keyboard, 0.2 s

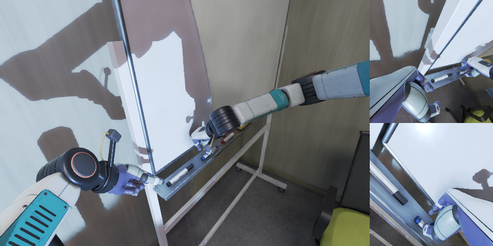R 43 425 559, 14 97 22, -72 -5 69, 9, tips 15 28 122, 15 67 123, 6 36 87, -8 32 78, -18 32 70. L -104 349 341, 82 54 16, 47 -50 -73, 12, tips 15 -26 122, 15 -70 123, 6 -36 87, -8 -32 79, -18 -32 70. Camera 1419, -3 47 88, 100 7 0

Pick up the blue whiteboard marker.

R> f2 L> x1
